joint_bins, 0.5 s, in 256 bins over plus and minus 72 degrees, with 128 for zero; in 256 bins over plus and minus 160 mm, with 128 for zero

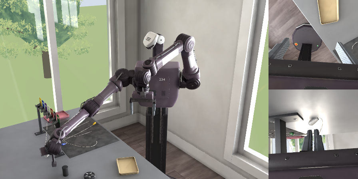R joints 51 38 -20 28 -28 -110 -35, 450 -637 36, -67 -48 -56, 59 -81 0, 4. L joints 159 -10 -137 93 -16 65 -152, 439 -67 315, 0 0 -100, 0 -100 0, 110. Torso joints 738. Camera 1940 54 1049, -92 -10 -37, -11 99 0

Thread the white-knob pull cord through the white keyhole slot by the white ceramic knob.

129 128 126 125 130 131 128 16 128 128 128 128 128 128 128 255 128
